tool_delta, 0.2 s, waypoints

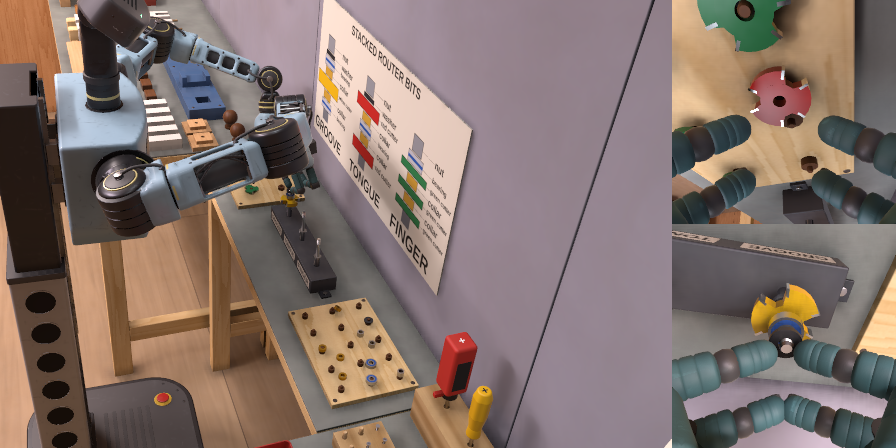R -6 941 1500, 13 99 10, -51 -2 86, 8, tips 19 -11 109, 19 13 109, -19 6 107, -19 -6 107. L -87 1003 1724, 7 92 -38, 100 -4 8, 35, tips 19 26 110, 19 -25 110, -19 -25 109, -19 25 109. Base. Camera 1044, 5 57 82, 100 -9 0

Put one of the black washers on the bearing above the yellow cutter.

R504492507507500542492t500505497i500492494m500496497r500504497 L500500500t500500500i500500500m500500500r500500500 B501500500
